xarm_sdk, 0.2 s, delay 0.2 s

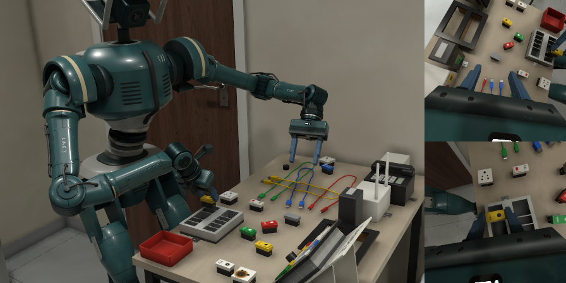R 296 56 84, -12 58 -81, 98 19 0, 43. L 476 287 170, 20 -57 -79, -94 -34 0, 60. Base. Camera 1262 -824 691, -69 65 -32, 70 71 -6
right.set_servo_cartesian([295.6, 55.6, 84.5, -179.7, -36.2, 101.0])
right.set_gripper_position(336)
left.set_servo_cartesian([476.3, 287.2, 169.7, 179.7, -37.5, -70.1])
left.set_gripper_position(465)
base.move(0.0, 0.0, 0.0)

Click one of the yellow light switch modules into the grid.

right.set_servo_cartesian([295.6, 55.8, 84.5, -179.7, -36.1, 100.9])
right.set_gripper_position(260)
left.set_servo_cartesian([476.3, 287.1, 169.9, 179.7, -37.5, -70.1])
base.move(-0.1, 0.0, 0.0)
